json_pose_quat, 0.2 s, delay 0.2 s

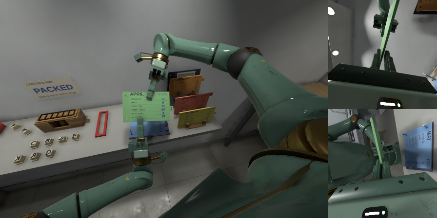R 467 -200 213, -46 63 -63, 66 -23 -72, 4. L 424 -131 152, 63 -37 69, 65 -23 -72, 12. Base. Head -33 46. Camera 134 -45 513, 58 -38 -72, -55 -83 0
{"right": {"position": [0.467, -0.200, 0.213], "rotation": [0.429, -0.782, -0.449, 0.051], "gripper": 0.004}, "left": {"position": [0.424, -0.131, 0.152], "rotation": [0.508, -0.173, 0.356, -0.765], "gripper": 0.012}, "base": [0.000, 0.000, 0.000], "head": [-0.584, 0.799]}

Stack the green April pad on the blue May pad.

{"right": {"position": [0.467, -0.199, 0.214], "gripper": 0.000}, "left": {"position": [0.425, -0.131, 0.152], "rotation": [0.508, -0.173, 0.357, -0.765], "gripper": 0.000}}
